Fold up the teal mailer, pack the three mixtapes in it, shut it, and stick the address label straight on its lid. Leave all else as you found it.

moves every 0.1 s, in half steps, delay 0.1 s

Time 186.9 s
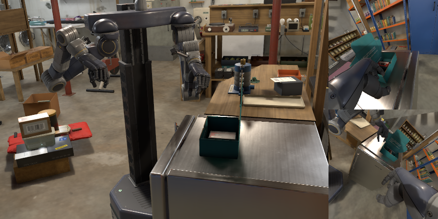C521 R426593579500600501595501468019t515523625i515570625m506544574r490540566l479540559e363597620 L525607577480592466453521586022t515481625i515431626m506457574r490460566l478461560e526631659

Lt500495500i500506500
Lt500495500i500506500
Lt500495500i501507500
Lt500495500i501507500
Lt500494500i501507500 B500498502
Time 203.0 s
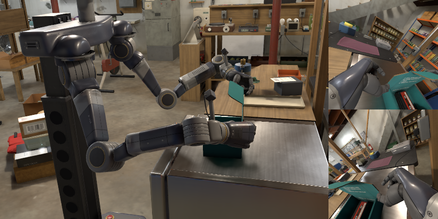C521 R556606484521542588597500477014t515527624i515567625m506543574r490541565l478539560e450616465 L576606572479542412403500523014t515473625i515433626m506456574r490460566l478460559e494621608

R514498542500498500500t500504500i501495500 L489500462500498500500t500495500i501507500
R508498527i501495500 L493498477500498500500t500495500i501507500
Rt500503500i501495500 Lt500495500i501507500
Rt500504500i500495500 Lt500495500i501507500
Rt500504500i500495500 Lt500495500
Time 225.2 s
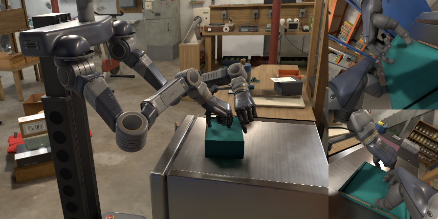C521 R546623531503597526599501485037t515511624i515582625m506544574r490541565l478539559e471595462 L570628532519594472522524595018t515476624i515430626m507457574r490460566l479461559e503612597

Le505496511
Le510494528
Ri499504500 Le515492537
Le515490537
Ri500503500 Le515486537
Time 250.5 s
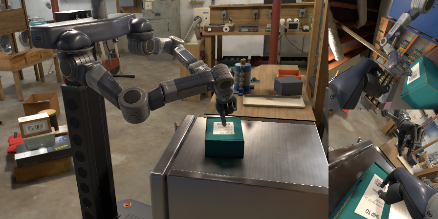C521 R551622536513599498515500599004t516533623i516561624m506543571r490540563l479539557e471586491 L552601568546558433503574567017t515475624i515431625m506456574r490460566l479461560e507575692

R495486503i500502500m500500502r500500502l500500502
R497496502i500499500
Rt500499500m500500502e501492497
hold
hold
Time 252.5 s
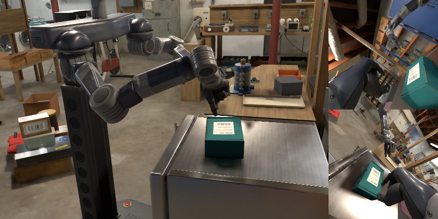C521 R537595500520598509522487597013t515527625i515567626m507543574r490540566l479539560e455577475 L552601568546558433503574567017t515475624i515431625m506456574r490460566l479461560e507575692

hold
hold
hold
hold
hold
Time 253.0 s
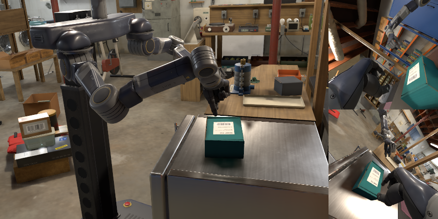C521 R538595500520598509522486597013t515527625i515567626m507543574r490540566l479539560e455578475 L552601568546558433503574567017t515475624i515431625m506456574r490460566l479461560e507575692

hold
hold
hold
hold
hold
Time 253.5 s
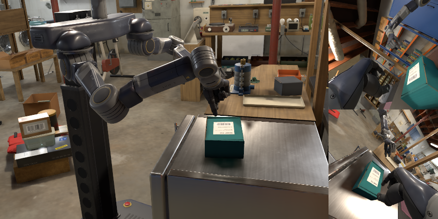C521 R538595500520598509522487597013t515527625i515567626m507543574r490540566l479539560e455578475 L552601568546558433503574567017t515475624i515431625m506456574r490460566l479461560e507575692

done
